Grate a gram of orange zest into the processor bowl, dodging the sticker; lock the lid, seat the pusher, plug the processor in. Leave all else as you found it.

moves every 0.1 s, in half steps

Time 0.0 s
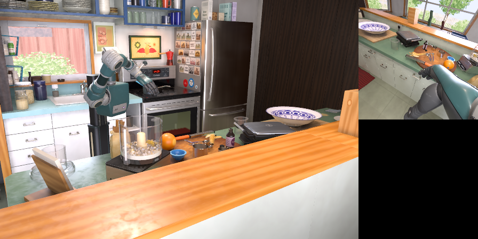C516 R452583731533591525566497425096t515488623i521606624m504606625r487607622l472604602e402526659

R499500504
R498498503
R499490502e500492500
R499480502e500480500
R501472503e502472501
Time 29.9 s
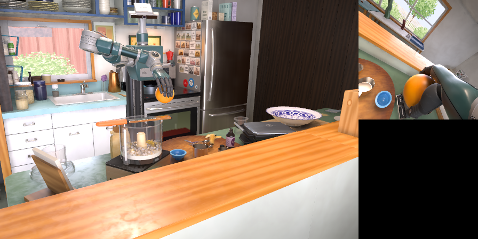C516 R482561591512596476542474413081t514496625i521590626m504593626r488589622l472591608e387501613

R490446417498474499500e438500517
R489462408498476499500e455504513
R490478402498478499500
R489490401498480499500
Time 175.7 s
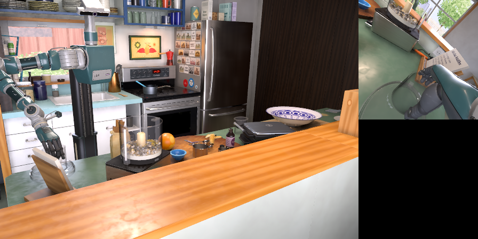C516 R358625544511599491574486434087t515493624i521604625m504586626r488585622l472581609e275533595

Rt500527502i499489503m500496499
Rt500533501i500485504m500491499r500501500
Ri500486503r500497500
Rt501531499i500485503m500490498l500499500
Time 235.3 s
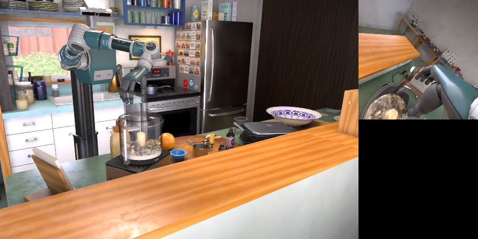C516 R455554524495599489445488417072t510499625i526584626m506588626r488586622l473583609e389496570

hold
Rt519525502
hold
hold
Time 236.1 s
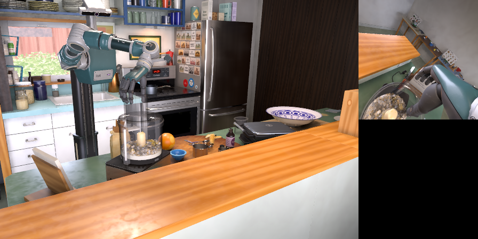C516 R455554524495599490446489417073t513498625i525584626m506588626r488585622l473583609e389496570

hold
hold
hold
hold
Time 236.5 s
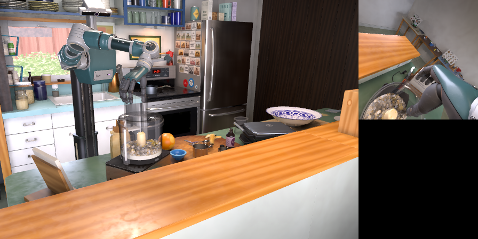C516 R455554524495599490446489417072t513499625i524585625m505587625r488585622l473583609e388496570

R488500504503508502500t517523501i493484498m498490499r500494500
R491500503503502502500t511515502i496488499m499493499r500496500
R492500502502500501500t503505501i498496500m500498500r500499500
R494498501502498501500t498500500i501500500m501501500r500501500l500501500e508502506
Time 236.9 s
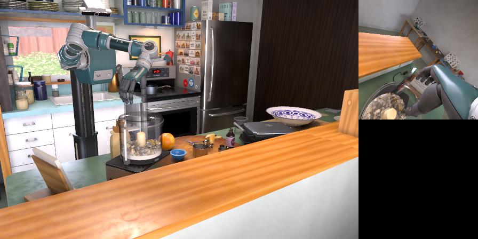C516 R454554524495599490451489414074t516498625i524585625m505587625r488585622l473583609e387496569

R496482499t497499500i500501500m500502500r500502500l500502500
R496462499t497500500i500502500m500503500r500503500l500503500
R497450501501504498500t497501500i500502500m500503500r500504500
R497450501t499498500i500507500m500507500r500508500l500503500
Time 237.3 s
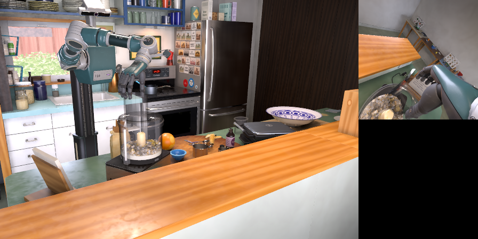C516 R454548524495599491451489414080t513494624i524587626m505590626r488588622l473587609e387493570

R499452502t500495499i499517499m500515500r500514500l500511496
R501456503t502494499i498517499m499514500r500517500l500514494
R501472506t502497499l500512495
Ri498503499
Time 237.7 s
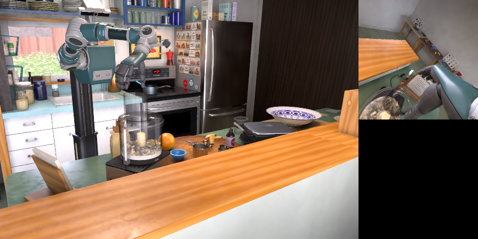C516 R454540523495599491450490414096t514489623i523605624m505604626r488604622l473599605e387490572

R499498504
Rl499502499
hold
hold
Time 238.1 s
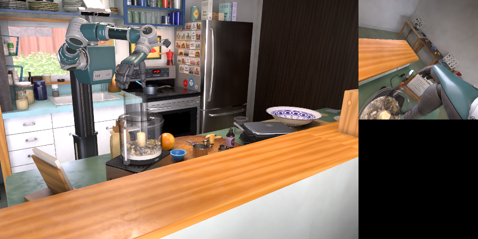C516 R454540524495599491451490414096t515488623i521606624m504606626r488607622l472604602e387490572

hold
hold
hold
hold
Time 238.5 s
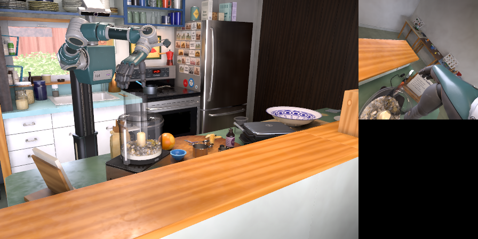C516 R454540524495599491451490414096t515488623i521606624m504606626r488607622l472604602e387490572

hold
hold
hold
hold
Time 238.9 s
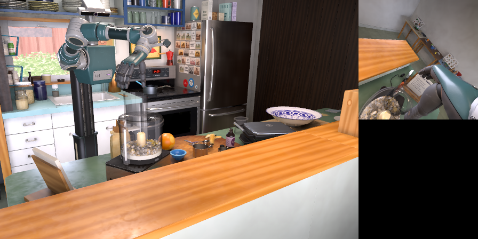C516 R454540524495599491451490414096t515488623i521606624m504606626r488607622l472604602e387490572

hold
hold
hold
hold
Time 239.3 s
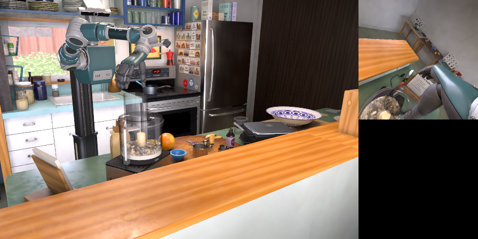C516 R454540524495599491451490414096t515488623i521606624m504606626r488607622l472604602e387490572

hold
hold
hold
hold
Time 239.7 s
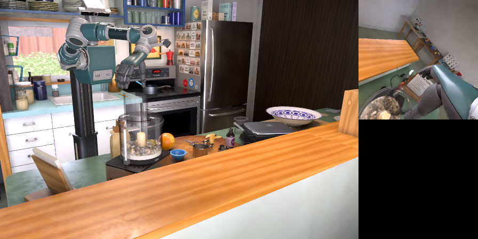C516 R454540524495599491451490414096t515488623i521606624m504606626r488607622l472604602e387490572

hold
hold
Rr500498500
Ri501500500m501501500r500477500l501490505
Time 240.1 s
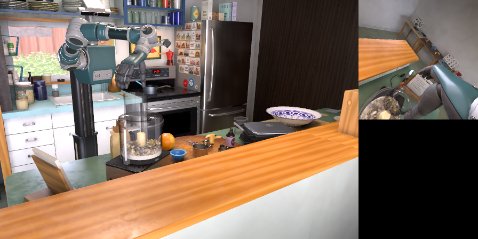C516 R454540524495599491451490414096t515488623i521606624m504606626r488606622l472604602e387490572

Ri502500500r501447485l504460505
Rm502500500r502439455l507438483
Rr502461447l506449456
Rr501488462l502476457
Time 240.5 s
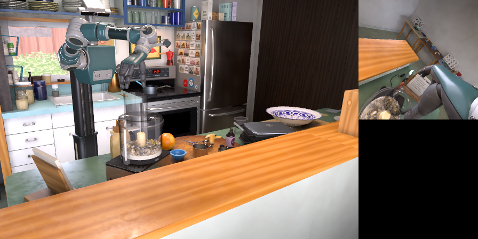C516 R454540524495599491451490414096t515488623i523606624m506606626r489540581l478541586e387490572

Rl500497476
Rr500501497l500501491
Rr500500499l501501497
Rl501500498
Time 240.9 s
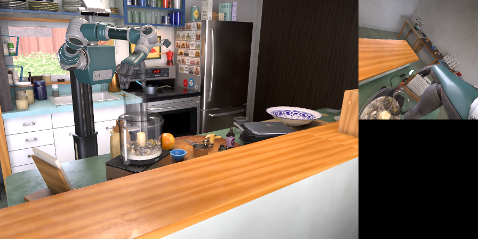C516 R454540524495599491451490414096t515488623i523606624m506606626r490541567l478539561e387490572

Rl501500499
hold
R487500494500490500500
R470500480500474500500e449488478
